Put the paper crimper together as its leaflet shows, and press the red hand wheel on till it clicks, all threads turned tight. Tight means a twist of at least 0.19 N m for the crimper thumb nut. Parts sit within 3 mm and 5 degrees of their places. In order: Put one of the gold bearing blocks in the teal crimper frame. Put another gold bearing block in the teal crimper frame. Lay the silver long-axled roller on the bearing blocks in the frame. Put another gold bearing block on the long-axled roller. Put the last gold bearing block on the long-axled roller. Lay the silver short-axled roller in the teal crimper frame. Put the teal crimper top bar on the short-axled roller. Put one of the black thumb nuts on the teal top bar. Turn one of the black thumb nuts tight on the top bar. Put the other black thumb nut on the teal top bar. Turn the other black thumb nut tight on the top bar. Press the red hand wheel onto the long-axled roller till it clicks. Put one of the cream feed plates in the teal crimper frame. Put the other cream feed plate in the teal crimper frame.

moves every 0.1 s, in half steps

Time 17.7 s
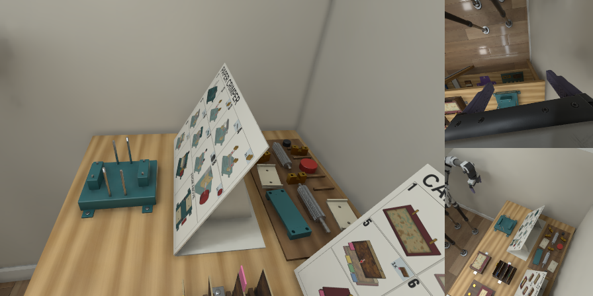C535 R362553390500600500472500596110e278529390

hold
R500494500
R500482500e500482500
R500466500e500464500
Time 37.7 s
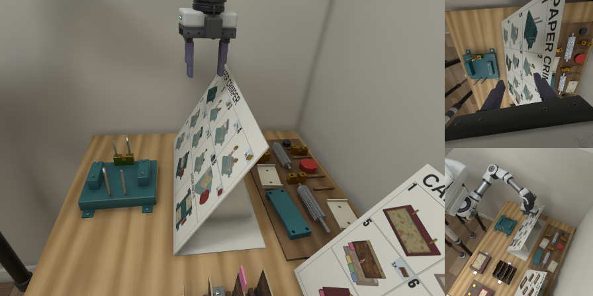C535 R495551397499600499593501536061e403501412

R628460518502488498500
R630480524502490500500
R630500530502490500500
R623522538502488498500
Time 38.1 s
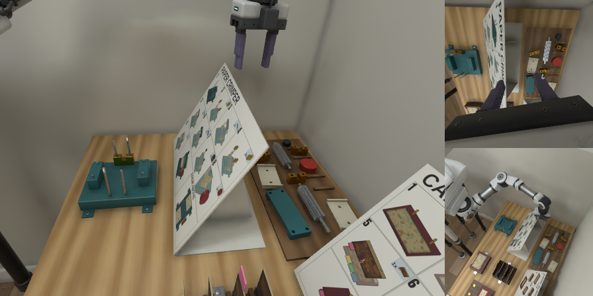C535 R521547402499600500590501543061e429500406

R609536544502488498500
R581536541502492498500
R555526531502494500500
R528514518
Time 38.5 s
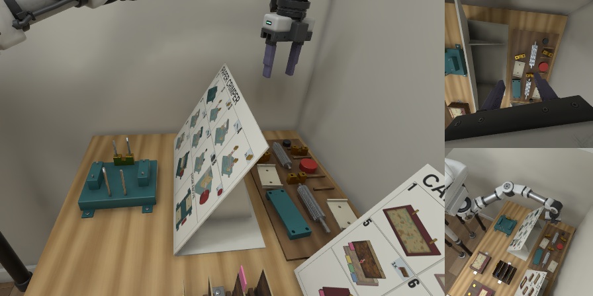C535 R537553409499600499588501548061e447506400

hold
hold
hold
hold
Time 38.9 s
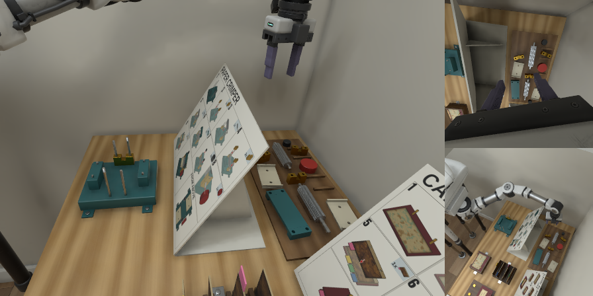C535 R537553410500600500588500548061e449506399

R502510500
R508532496500502498500
R512564492e506508500
R514594490500504500500e510508496
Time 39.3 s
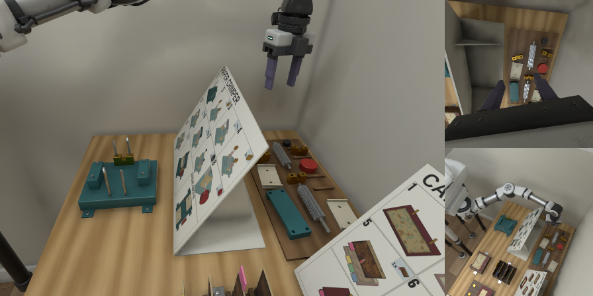C535 R539562409500600500588500547061e449508399

R510616492e514508494
R504628494e512514496
R496630500498498500500e512516496
R488620504e510512496
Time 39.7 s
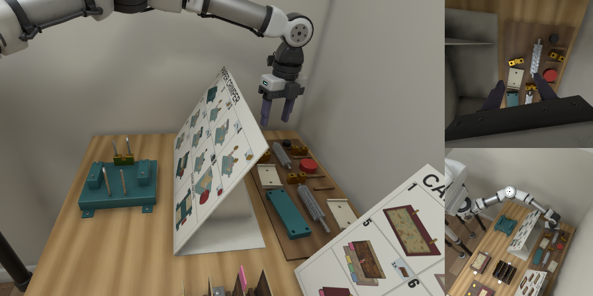C535 R540588408500600500588501547061e452511398

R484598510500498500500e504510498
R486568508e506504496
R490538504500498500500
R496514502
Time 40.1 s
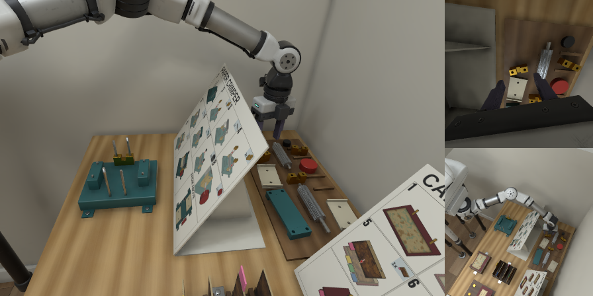C535 R537600409500600500588501548061e453512397

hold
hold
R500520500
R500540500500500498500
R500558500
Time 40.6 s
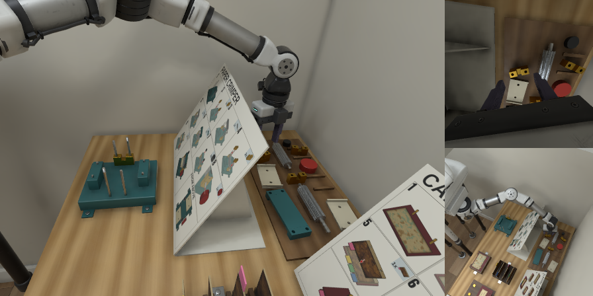C535 R537605409500600500588500548061e454514398

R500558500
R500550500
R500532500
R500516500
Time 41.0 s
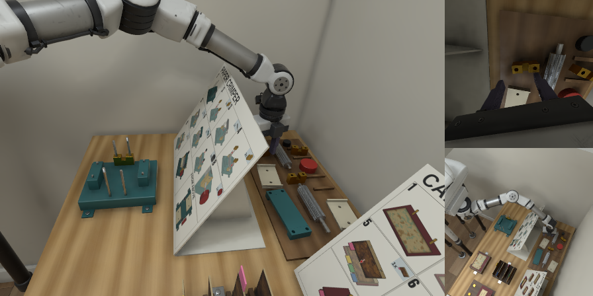C535 R537614410500600500588500548061e455520398

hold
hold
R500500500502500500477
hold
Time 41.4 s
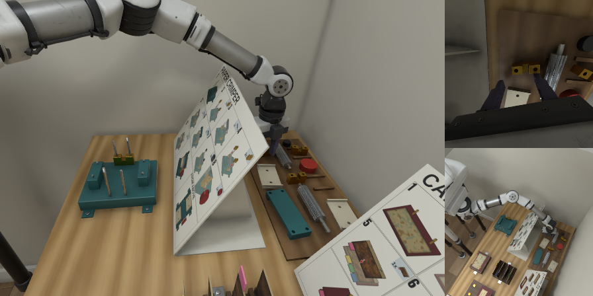C535 R537615410500600500588499548061e455520398

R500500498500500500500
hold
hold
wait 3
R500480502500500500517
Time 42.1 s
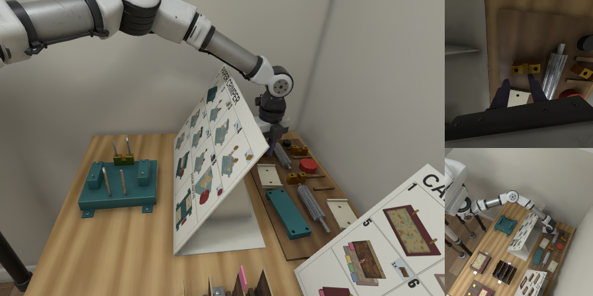C535 R537615409500600500588500548038e455520398

R500464506500502500520
R504464518500510500500
R504484530500518500500
R505500536500522500500
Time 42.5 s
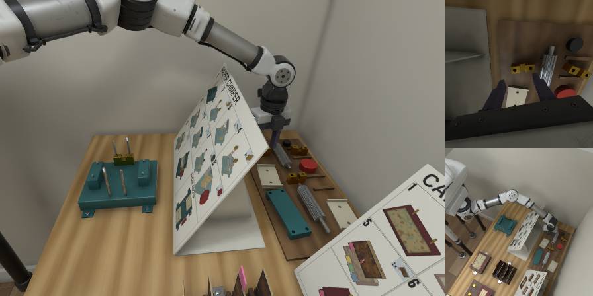C535 R537609413500600500591499542058e454519398

R505508532500518500500
R504514520500512500500
R500520508
R500522502
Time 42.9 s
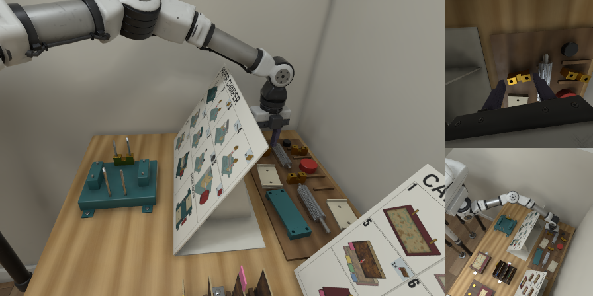C535 R538612417500600500594500534058e455523398

R500520500
R500514498
hold
hold
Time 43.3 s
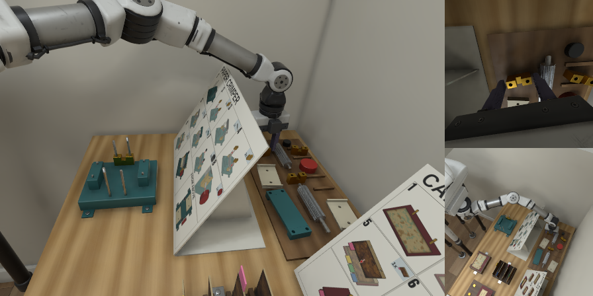C535 R538615417500600500594499534058e456524398

R500500500500500500480
hold
hold
hold
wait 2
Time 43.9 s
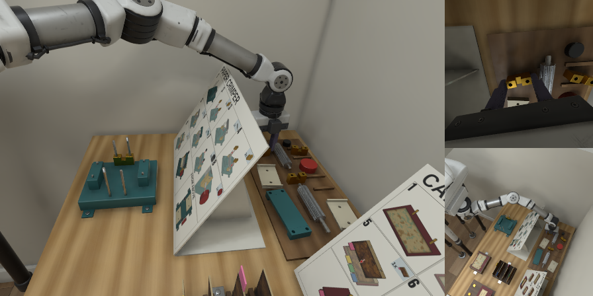C535 R538615417501600500594499534050e456524398

R500476500
R500448502
R502412502
R500390502
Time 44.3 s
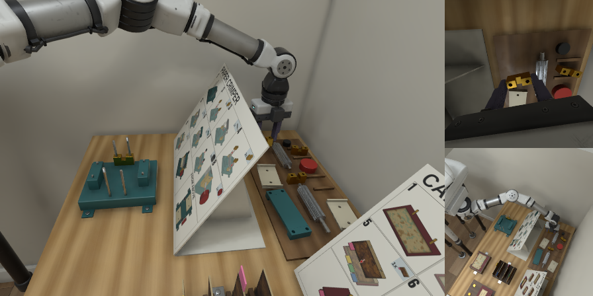C535 R538603417501600500594499534050e454519398

R500376500
R500374502
R502374500e488454494
R502374502e490460492
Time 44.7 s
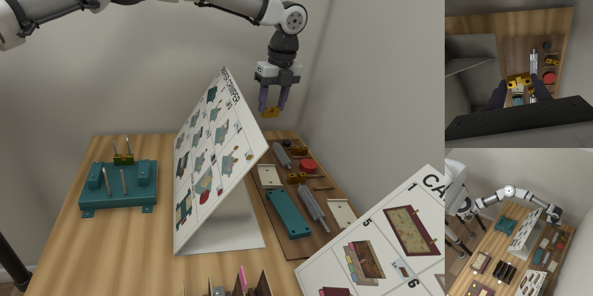C535 R538577417501600500594499534050e451507397

R500380502
R500390502
R500416500e502478488
R502442500e502496496
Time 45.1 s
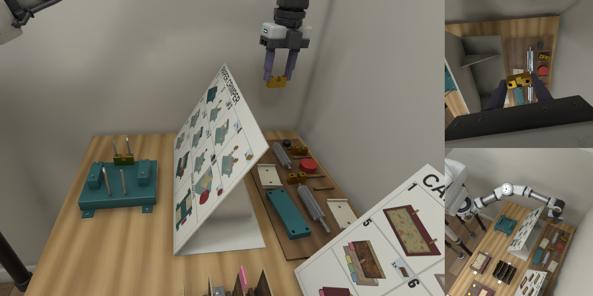C535 R538557417501600500594499534050e450500395

R500472500
hold
hold
hold
B500498500
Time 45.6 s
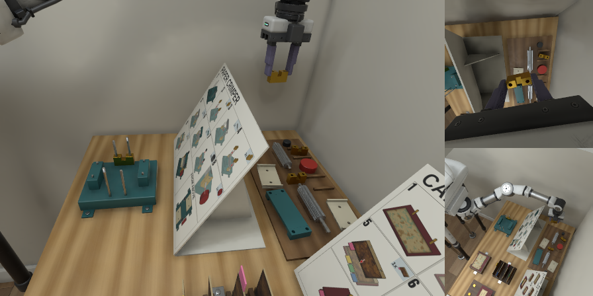C535 R538554417500600500594500534050e450500395

B499491500
B498482500
B497473500
B497467501
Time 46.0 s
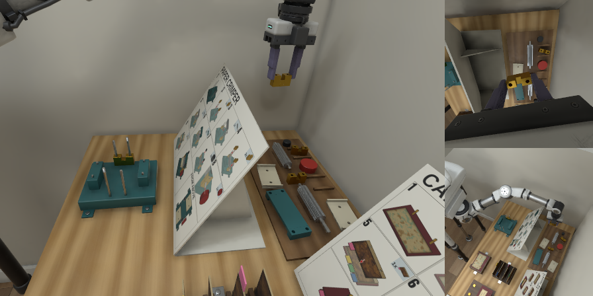C535 R539554409500600500594500534050e452500389

B496463501
B496462501
B496464500
B497469500
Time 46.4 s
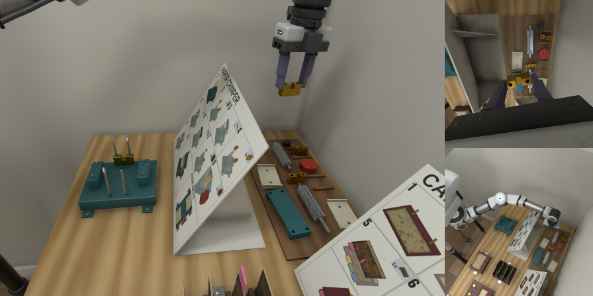C535 R542554394500600500594499534050e454500374

B498477500
B499487500
hold
hold
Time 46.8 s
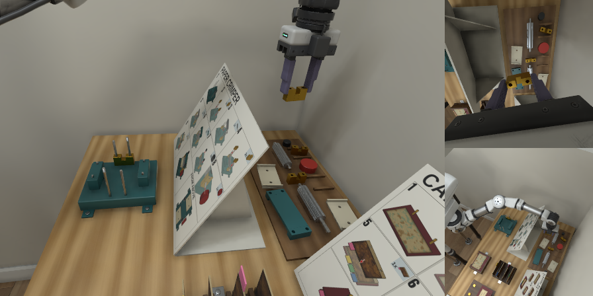C535 R543554390500600500594499534050e455500367

hold
hold
hold
hold
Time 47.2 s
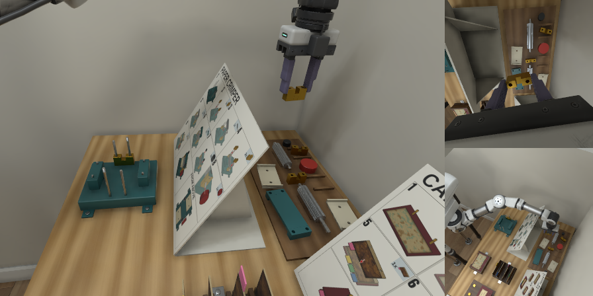C535 R543554390500600500594500534050e455500368

hold
R478484494e474494516
R454468485500502500500e443490533
R422448479500504500500e413490548
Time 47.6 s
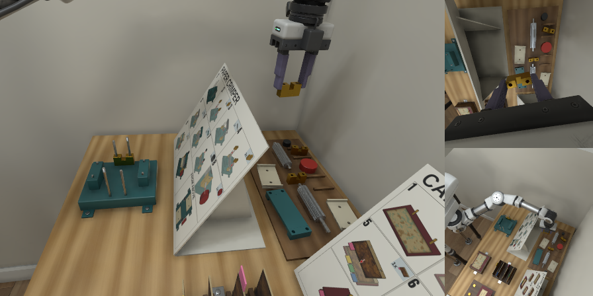C535 R537551388501600501594499533050e450499371

R402440472498506500500e399494552
R387450468e383492548
R379470466498504500500e377492540
R375500464498506502500e377514538
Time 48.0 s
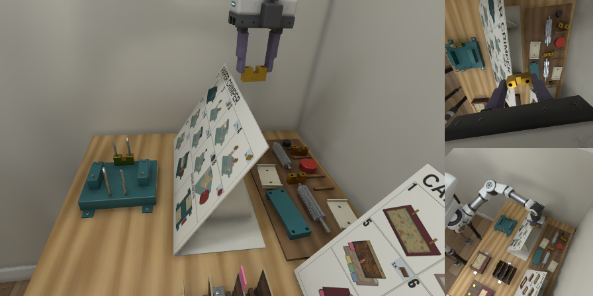C535 R514543382501600501595498530050e427497380

R375526464498506502500e381526532
R383550466498506502500e386528524
R387564466498506502500e390526514
R391570466498506502500e394530508
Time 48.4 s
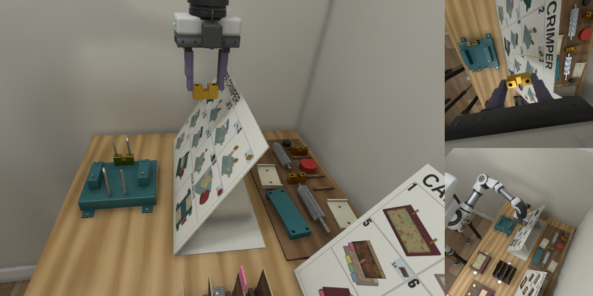C535 R490554375500600500597499526050e403502385

R391572466498506500500
R391572466498506500500
R391572466
R393570466500504502500
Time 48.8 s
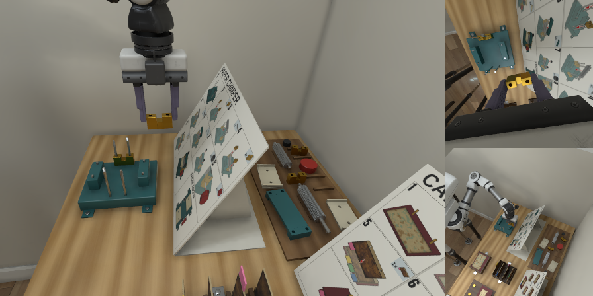C535 R468569368501600500597499523050e381508384

R393570468500506502500
R397568468500506500500e399524462
R405564470498506500500e407518456
R434556479e439518469
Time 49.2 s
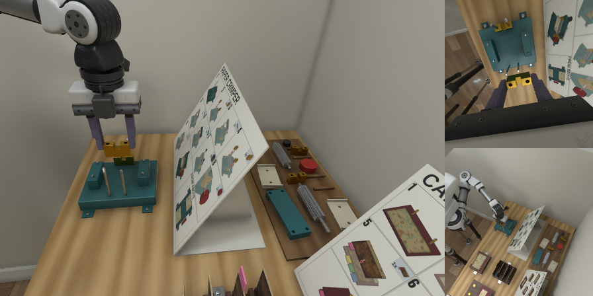C535 R447583362500600500598500518050e360514377

R466546489
R490528498
hold
hold
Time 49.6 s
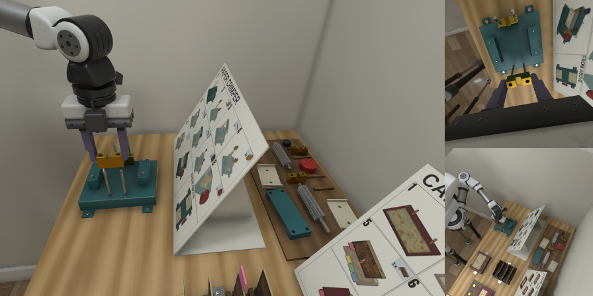C535 R445588361500600499598500518050e356516375

hold
R498500500
R498504500
R498508500502500500500
R500510500
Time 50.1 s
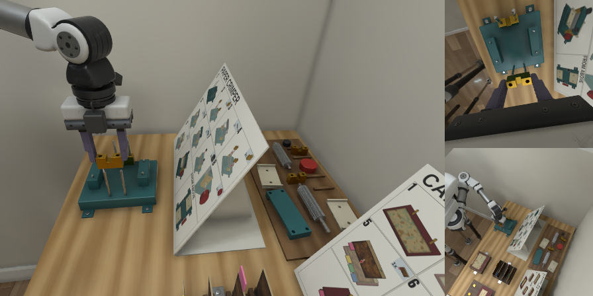C535 R445589361500600500598500518050e356517375

R502508500
R500508500
R500508500
R500510500
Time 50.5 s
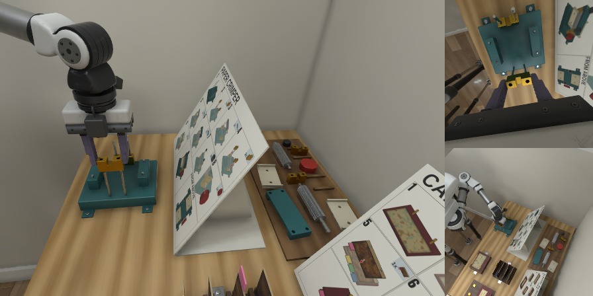C535 R445591361500600500598500518050e357517375

R500510500
R500508500
R500506500
hold
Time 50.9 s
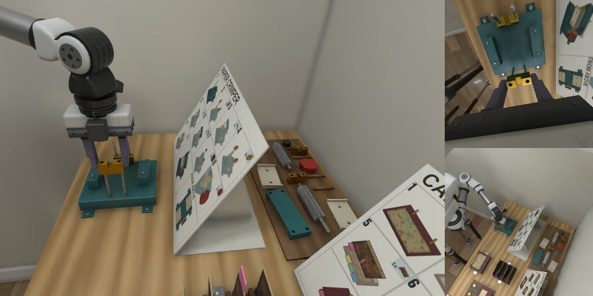C535 R445593361500600500598500518050e357518376

hold
hold
R500518500
R500538500
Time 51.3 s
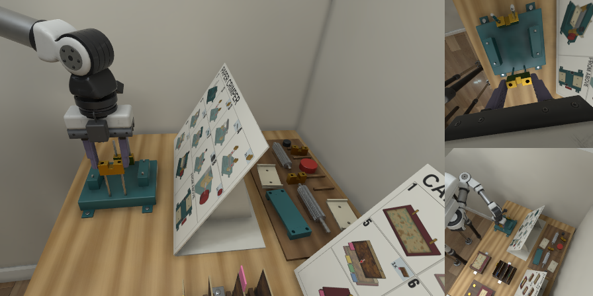C535 R445594361500600500598500518050e357519376

R500556500
R500560498
R500556498
R500544498
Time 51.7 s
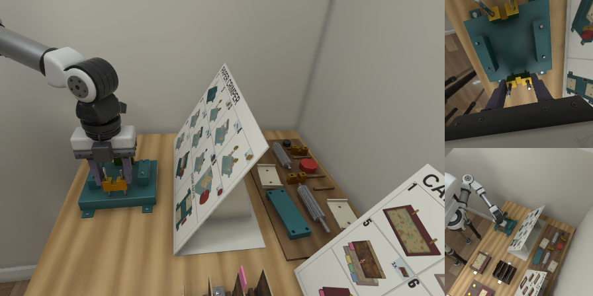C535 R445606361500600500598500518050e359525378

R502530498
R500518498500502500511
R500508496
hold
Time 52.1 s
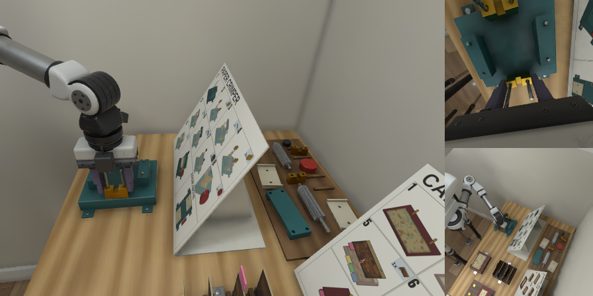C535 R445611361500600500598500517058e360528379

hold
hold
hold
R500474502
R500444502
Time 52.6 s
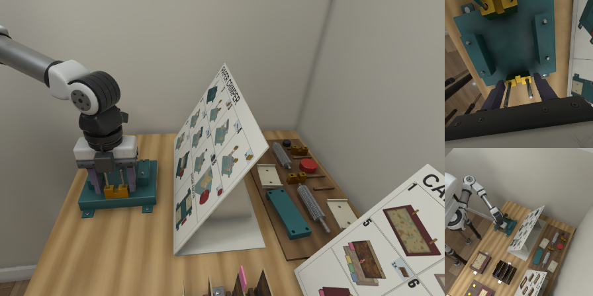C535 R445609361500600500598500517061e360527379

R500410502e486456488
R506390502500498500497
R522378502
R540380501
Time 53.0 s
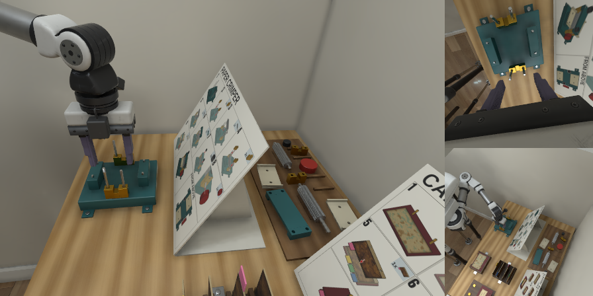C535 R447588361500600501598500518059e359516376

R562390501498500500495
R582402504498500500490
R598414504
R608424504500500502495
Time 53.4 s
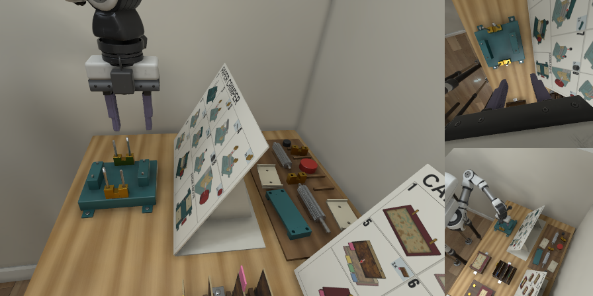C535 R462567362500600500598500518048e374505381

R614432504
R618438504500500500497e620486518
R620450504e622500514
R624462502
